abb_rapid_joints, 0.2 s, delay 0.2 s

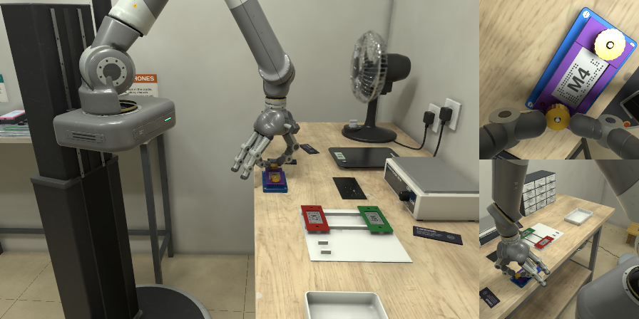R joints -50 32 -24 124 16 35 130, 445 204 38, -1 -1 -100, -67 -74 1, 20, tips 0 -24 158, 30 110 167, 0 20 160, -30 110 168. Torso joints 822. Camera 705 -758 459, -33 87 -38, 94 35 -1
MoveAbsJ [-49.5,31.6,-24.4,123.6,16.3,34.8,129.6], vmax, fine, tool0;
g_MoveTo 20.3;
Set_thumb [0.0,-24.0,158.0];
Set_index [30.3,110.4,167.4];
Set_middle [0.0,19.6,159.9];
Set_ring [-30.3,110.1,168.3];
Set_torso [822.5];

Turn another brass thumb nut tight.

MoveAbsJ [-40.1,30.1,-13.0,123.5,3.0,32.4,93.4], vmax, fine, tool0;
g_MoveTo 31.7;
Set_thumb [0.0,-29.1,158.1];
Set_index [30.3,121.2,160.0];
Set_middle [0.0,26.6,159.9];
Set_ring [-30.3,122.0,159.3];
